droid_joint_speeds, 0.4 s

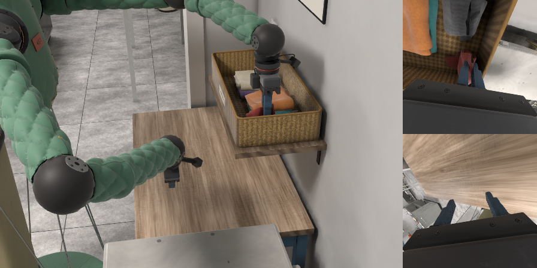R joints 65 67 -101 124 84 -39 49, 528 -212 915, -1 57 -82, 0 -82 -57, 71. L joints 92 -6 -93 65 93 -85 72, 812 -333 1188, 0 -5 -100, 1 -100 5, 8. Torso joints 855. Base. Camera 495 -1550 1871, 9 85 -52, 99 -12 -3

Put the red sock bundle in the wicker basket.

[-0.02, 0.00, 0.02, -0.01, 0.00, 0.00, -0.01, 0.36, -0.11, 0.24, 0.10, 0.28, -0.03, 0.35, 0.02, 0.96, 0.006, 0.000, 0.000, 0.000]
